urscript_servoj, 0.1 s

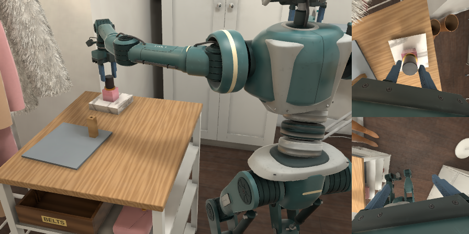R joints 145 53 -114 114 -53 98 -124, 347 -230 352, 0 0 -100, 0 -100 0, 110. L joints 87 54 -84 47 -93 91 -156, 542 528 135, 0 0 -100, 52 -85 0, 46. Torso joints 352. Base. Camera -842 573 700, 85 -21 -49, -24 -97 0
servoj([2.5290, 0.9329, -1.9812, 1.9888, -0.9232, 1.7146, -2.1555]) # right
rq_move(0) # right
servoj([1.5164, 0.9488, -1.4695, 0.8198, -1.6315, 1.5899, -2.7202]) # left
rq_move(149) # left
set_torso([0.352])
set_base([0.000, 0.000, 0.0000])

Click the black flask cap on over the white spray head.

servoj([1.5456, 0.9541, -1.4662, 0.8312, -1.6370, 1.6225, -2.7140]) # left
set_base([0.000, 0.000, 0.0002])
